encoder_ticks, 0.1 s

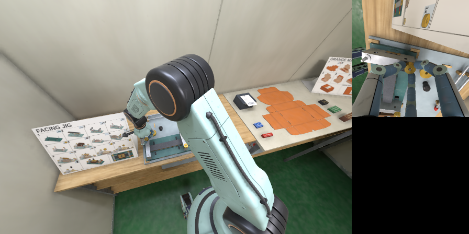R joints -34 36 101 -6 37 55, 412 288 86, 0 0 -100, 96 -29 0, 22, tips 0 -20 146, 17 8 146, -14 12 146. Torso joints 290. Base. Camera 44 192 734, 59 -15 -79, -24 -97 0
1664,2462,3193,1978,2470,2676,22,0,-20,146,17,8,146,-14,12,146,290,0,0,2048

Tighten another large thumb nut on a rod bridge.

1664,2461,3194,1977,2470,2678,27,0,-21,146,20,11,146,-18,12,146,290,0,0,2048
